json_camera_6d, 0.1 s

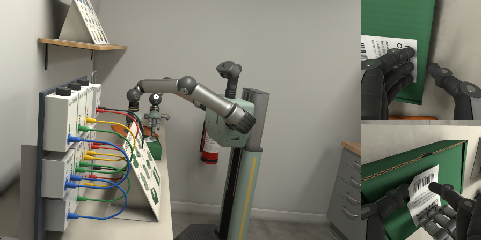R -159 88 1884, -3 92 -40, 15 -39 -91, 24, tips 0 -23 143, 23 95 136, 0 19 147, -23 100 132. L -260 92 1842, -1 97 24, -98 4 -20, 20, tips 0 20 145, 23 -18 147, 0 -18 147, -23 -17 147. Base. Camera 1451, 13 -97 -21
{"right": {"position": [-0.159, 0.088, 1.884], "rotation": [0.988, 0.091, 0.128, 0.153, -0.390, -0.908], "gripper": 0.024, "thumb": [0.000, -0.023, 0.143], "index": [0.023, 0.095, 0.136], "middle": [0.000, 0.019, 0.147], "ring": [-0.023, 0.100, 0.132]}, "left": {"position": [-0.260, 0.092, 1.842], "rotation": [0.198, 0.234, -0.952, -0.980, 0.038, -0.195], "gripper": 0.020, "thumb": [0.000, 0.020, 0.145], "index": [0.023, -0.018, 0.147], "middle": [0.000, -0.018, 0.147], "ring": [-0.023, -0.017, 0.147]}, "base": [0.000, 0.000, 0.000]}

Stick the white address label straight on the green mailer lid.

{"right": {"position": [-0.160, 0.088, 1.885], "rotation": [0.988, 0.087, 0.126, 0.150, -0.385, -0.911], "gripper": 0.034, "thumb": [0.000, -0.033, 0.145], "index": [0.023, 0.098, 0.133], "middle": [0.000, 0.019, 0.146], "ring": [-0.023, 0.102, 0.130]}, "left": {"position": [-0.261, 0.100, 1.844], "rotation": [0.196, 0.231, -0.953, -0.981, 0.032, -0.194], "gripper": 0.021, "thumb": [0.000, 0.020, 0.146], "index": [0.023, -0.019, 0.147], "middle": [0.000, -0.019, 0.147], "ring": [-0.023, -0.020, 0.148]}, "base": [0.000, 0.000, 0.000]}
